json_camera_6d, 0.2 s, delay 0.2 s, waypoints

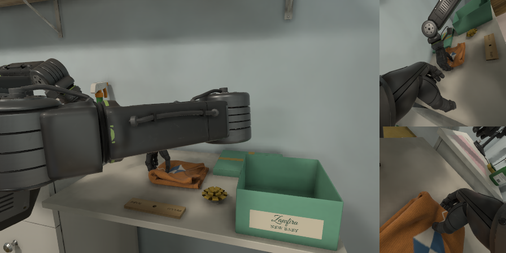R -98 143 767, 13 97 19, -95 7 31, 37, tips 13 15 105, 18 64 105, 3 64 105, -11 64 102, -23 66 92. L -280 24 699, 2 97 23, -92 11 -37, 59, tips 12 -3 105, 18 -75 106, 3 -75 105, -11 -76 103, -23 -77 91. Base. Camera 326, -2 -97 -22
{"right": {"position": [-0.098, 0.143, 0.767], "rotation": [-0.287, 0.218, -0.933, -0.949, 0.068, 0.308], "gripper": 0.037, "thumb": [0.013, 0.015, 0.105], "index": [0.018, 0.064, 0.105], "middle": [0.003, 0.064, 0.105], "ring": [-0.011, 0.064, 0.102], "little": [-0.023, 0.066, 0.092]}, "left": {"position": [-0.280, 0.024, 0.699], "rotation": [0.380, 0.201, -0.903, -0.925, 0.106, -0.366], "gripper": 0.059, "thumb": [0.012, -0.003, 0.105], "index": [0.018, -0.075, 0.106], "middle": [0.003, -0.075, 0.105], "ring": [-0.011, -0.076, 0.103], "little": [-0.023, -0.077, 0.091]}, "base": [0.000, 0.000, 0.000]}

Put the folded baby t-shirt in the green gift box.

{"right": {"position": [-0.093, 0.144, 0.766], "rotation": [-0.293, 0.223, -0.930, -0.947, 0.067, 0.315], "gripper": 0.015, "thumb": [0.014, 0.033, 0.101], "index": [0.018, 0.054, 0.103], "middle": [0.003, 0.059, 0.104], "ring": [-0.011, 0.058, 0.102], "little": [-0.023, 0.059, 0.092]}, "left": {"position": [-0.279, 0.023, 0.699], "rotation": [0.373, 0.203, -0.905, -0.928, 0.100, -0.360], "gripper": 0.059, "thumb": [0.013, -0.004, 0.105], "index": [0.018, -0.075, 0.106], "middle": [0.003, -0.075, 0.105], "ring": [-0.011, -0.075, 0.103], "little": [-0.023, -0.078, 0.091]}, "base": [0.001, 0.000, 0.001]}
